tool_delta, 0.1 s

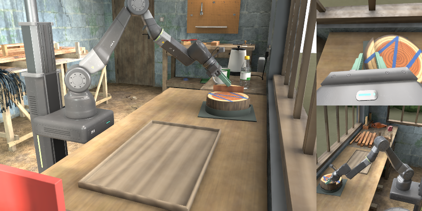R 346 284 1302, 68 71 -17, -25 1 -97, 36. Base. Camera 402, 0 29 96, 100 0 0

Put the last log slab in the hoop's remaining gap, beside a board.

R492500508500500500464 B500500500
